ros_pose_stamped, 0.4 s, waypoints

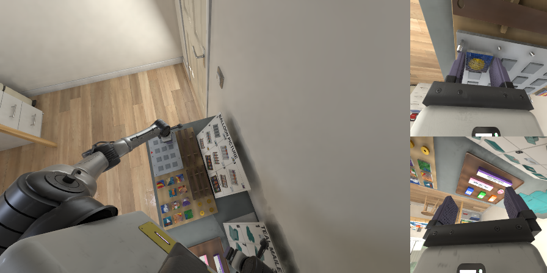R 75 -211 1077, -20 7 -98, -7 -100 -6, 94. L 364 429 859, 0 0 -100, -64 -77 0, 50. Base. Camera 207 31 1794, 30 20 -93, 56 -83 0
right_pose: {position: {x: 0.0746, y: -0.2108, z: 1.0773}, orientation: {x: -0.994, y: 0.031, z: 0.104, w: 0.033}}
right_gripper: {position: 0.0940}
left_pose: {position: {x: 0.3635, y: 0.4285, z: 0.8594}, orientation: {x: 0.941, y: -0.338, z: 0.002, w: 0.000}}
left_gripper: {position: 0.0504}
base: {forward: 0.0000, left: 0.0000, turn_left: 0.000}

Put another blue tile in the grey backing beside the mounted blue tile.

right_pose: {position: {x: 0.0744, y: -0.2104, z: 1.0772}, orientation: {x: -0.994, y: 0.031, z: 0.104, w: 0.033}}
left_pose: {position: {x: 0.3060, y: 0.3976, z: 0.8947}, orientation: {x: 0.943, y: -0.334, z: 0.000, w: 0.002}}
base: {forward: 0.0000, left: -0.0001, turn_left: 0.000}
